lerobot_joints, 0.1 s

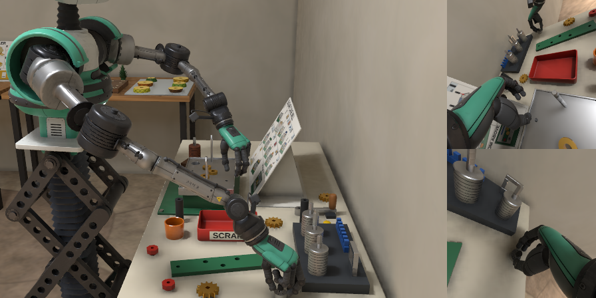R joints 66 47 -93 46 75 -26 27, 611 -460 28, 0 1 -100, 97 -24 0, 23, tips 15 28 124, 23 65 125, 6 67 125, -10 40 66, -22 39 60. L joints 79 37 -99 98 59 -40 27, 488 16 126, 0 0 -100, -69 73 0, 38, tips 16 -20 124, 24 -74 125, 7 -73 125, -10 -41 66, -21 -39 60. Torso joints 337. Base. Camera 518 -1429 692, -4 94 -33, 100 4 0
{"right_j1.pos": 65.7, "right_j2.pos": 47.3, "right_j3.pos": -93.0, "right_j4.pos": 46.5, "right_j5.pos": 75.1, "right_j6.pos": -25.6, "right_j7.pos": 26.7, "right_grip.pos": 24, "right_thumb_x.pos": 15.2, "right_thumb_y.pos": 27.9, "right_thumb_z.pos": 124.4, "right_index_x.pos": 23.4, "right_index_y.pos": 65.4, "right_index_z.pos": 125.4, "right_middle_x.pos": 6.0, "right_middle_y.pos": 66.9, "right_middle_z.pos": 125.1, "right_ring_x.pos": -9.7, "right_ring_y.pos": 39.9, "right_ring_z.pos": 66.1, "right_little_x.pos": -21.7, "right_little_y.pos": 39.2, "right_little_z.pos": 59.6, "left_j1.pos": 78.8, "left_j2.pos": 36.7, "left_j3.pos": -99.4, "left_j4.pos": 98.3, "left_j5.pos": 59.5, "left_j6.pos": -40.1, "left_j7.pos": 27.2, "left_grip.pos": 40, "left_thumb_x.pos": 15.5, "left_thumb_y.pos": -20.2, "left_thumb_z.pos": 124.5, "left_index_x.pos": 24.2, "left_index_y.pos": -73.7, "left_index_z.pos": 125.1, "left_middle_x.pos": 6.5, "left_middle_y.pos": -73.5, "left_middle_z.pos": 125.1, "left_ring_x.pos": -9.8, "left_ring_y.pos": -40.7, "left_ring_z.pos": 66.1, "left_little_x.pos": -21.0, "left_little_y.pos": -38.6, "left_little_z.pos": 59.5, "t1.pos": 337.2, "forward.pos": 0.0, "left.pos": 0.0, "turn_left.pos": 0.0}

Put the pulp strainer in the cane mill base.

{"right_j1.pos": 65.7, "right_j2.pos": 47.4, "right_j3.pos": -93.0, "right_j4.pos": 46.5, "right_j5.pos": 75.0, "right_j6.pos": -25.6, "right_j7.pos": 26.8, "right_grip.pos": 16, "right_thumb_x.pos": 15.2, "right_thumb_y.pos": 32.5, "right_thumb_z.pos": 124.3, "right_index_x.pos": 23.4, "right_index_y.pos": 60.4, "right_index_z.pos": 125.2, "right_middle_x.pos": 6.0, "right_middle_y.pos": 62.1, "right_middle_z.pos": 125.1, "right_ring_x.pos": -9.7, "right_ring_y.pos": 40.0, "right_ring_z.pos": 66.0, "right_little_x.pos": -21.5, "right_little_y.pos": 39.2, "right_little_z.pos": 59.7, "left_j1.pos": 78.8, "left_j2.pos": 36.7, "left_j3.pos": -99.4, "left_j4.pos": 98.3, "left_j5.pos": 59.5, "left_j6.pos": -40.1, "left_j7.pos": 27.3, "left_grip.pos": 40, "left_thumb_x.pos": 15.6, "left_thumb_y.pos": -19.5, "left_thumb_z.pos": 124.5, "left_index_x.pos": 24.2, "left_index_y.pos": -73.9, "left_index_z.pos": 125.1, "left_middle_x.pos": 6.5, "left_middle_y.pos": -73.7, "left_middle_z.pos": 125.1, "left_ring_x.pos": -9.9, "left_ring_y.pos": -40.8, "left_ring_z.pos": 65.9, "left_little_x.pos": -20.7, "left_little_y.pos": -38.7, "left_little_z.pos": 59.6, "t1.pos": 337.2, "forward.pos": 0.0, "left.pos": 0.1, "turn_left.pos": 0.0}
